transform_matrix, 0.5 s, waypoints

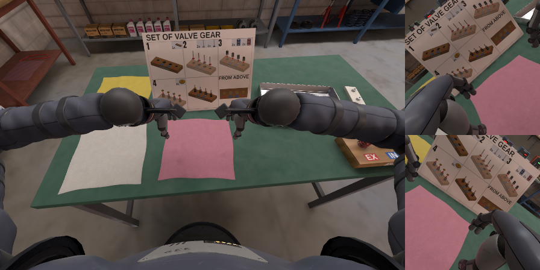R 448 -98 121, 1 9 -100, 99 12 2, 57, tips 15 11 125, 24 83 126, 6 83 125, -10 40 66, -22 39 60. L 449 108 122, 2 -9 -100, -99 12 -3, 58, tips 15 -11 124, 24 -83 125, 6 -84 125, -10 -40 66, -21 -39 59. Base. Head 0 55. Camera 122 0 538, 57 0 -82, 0 -100 0
right matrix: -0.125 0.992 0.012 0.448 0.988 0.123 0.089 -0.098 0.087 0.023 -0.996 0.121; gripper: 0.057; thumb: 0.015 0.011 0.125; index: 0.024 0.083 0.126; middle: 0.006 0.083 0.125; ring: -0.010 0.040 0.066; little: -0.022 0.039 0.060
left matrix: -0.122 -0.992 0.016 0.449 -0.989 0.120 -0.090 0.108 0.088 -0.027 -0.996 0.122; gripper: 0.058; thumb: 0.015 -0.011 0.124; index: 0.024 -0.083 0.125; middle: 0.006 -0.084 0.125; ring: -0.010 -0.040 0.066; little: -0.021 -0.039 0.059
base: 0.000 0.000 0.000
head: 0.002 0.960

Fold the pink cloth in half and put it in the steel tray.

right matrix: -0.125 0.992 0.018 0.446 0.989 0.123 0.085 -0.082 0.082 0.029 -0.996 0.063; gripper: 0.058; thumb: 0.015 0.010 0.125; ring: -0.010 0.040 0.065; little: -0.021 0.040 0.059
left matrix: -0.121 -0.993 0.014 0.446 -0.989 0.119 -0.091 0.115 0.088 -0.025 -0.996 0.063; ring: -0.010 -0.040 0.067
base: 0.000 0.000 0.001
head: 0.004 0.959
